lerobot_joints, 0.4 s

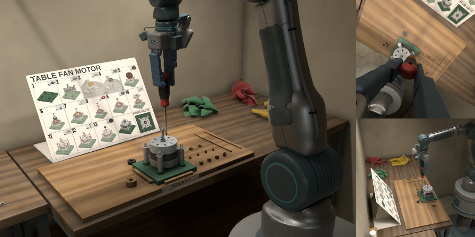R joints -1 11 92 0 77 163, 525 8 273, 0 0 -100, 31 -95 1, 31. Torso joints 52. Base. Camera -441 611 579, 78 -51 -35, -56 -83 -2
{"j1.pos": -1.0, "j2.pos": 11.2, "j3.pos": 91.9, "j4.pos": -0.3, "j5.pos": 76.7, "j6.pos": 162.8, "grip.pos": 34, "t1.pos": 52.4, "forward.pos": 0.0, "left.pos": 0.0, "turn_left.pos": 0.0}

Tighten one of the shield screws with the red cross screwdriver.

{"j1.pos": -2.0, "j2.pos": 11.8, "j3.pos": 90.0, "j4.pos": -0.9, "j5.pos": 77.7, "j6.pos": 127.0, "grip.pos": 25, "t1.pos": 52.5, "forward.pos": -0.1, "left.pos": -0.1, "turn_left.pos": 0.0}
